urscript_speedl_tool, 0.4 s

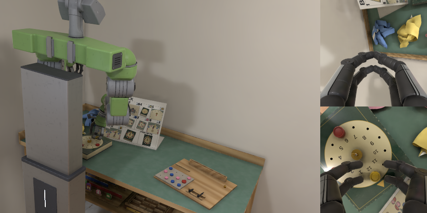R -320 963 1786, -32 94 -12, -36 0 93, 39, tips 18 -28 132, 18 27 131, -18 30 131, -18 -30 131. L -472 627 2008, 24 85 46, -54 51 -67, 0, tips 19 4 146, 18 -5 145, -18 -5 146, -18 4 146. Base. Camera 1816, 4 37 93, 100 -9 0

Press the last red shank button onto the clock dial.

speedl(in_tool([-0.119, -0.121, -0.085, -0.01, 0.01, 0.03]), a=5) # right
rq_move(175) # right
set_thumb([0.000, -0.001, -0.005]) # right
set_index([0.000, 0.000, 0.000]) # right
set_middle([0.000, -0.008, -0.001]) # right
set_ring([0.000, 0.008, 0.000]) # right
speedl(in_tool([0.000, 0.000, 0.000, 0.00, 0.00, 0.00]), a=5) # left
rq_move(255) # left
set_thumb([0.000, 0.000, 0.000]) # left
set_index([0.000, 0.000, 0.000]) # left
set_middle([0.000, 0.000, 0.000]) # left
set_ring([0.000, 0.000, 0.000]) # left
set_base([0.000, 0.000, 0.000])
